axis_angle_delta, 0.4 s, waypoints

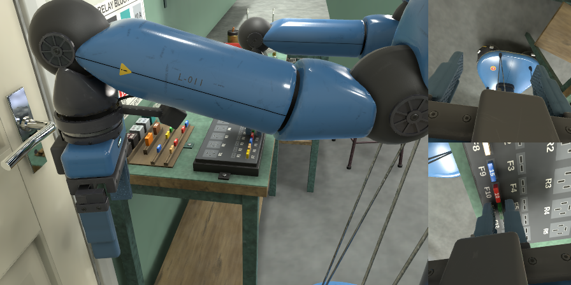R 317 -257 867, 0 0 -100, 97 -26 0, 16. L 558 172 988, 0 0 -100, 0 -100 0, 94. Base. Camera 438 538 1303, -2 -86 -51, -100 5 -4

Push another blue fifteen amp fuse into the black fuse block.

right position: 2.2 -1.3 2.2; rotation: 0.19 0.98 0.01 0.1
left position: 0.0 0.0 0.0
base: 0.0 0.0 0.0
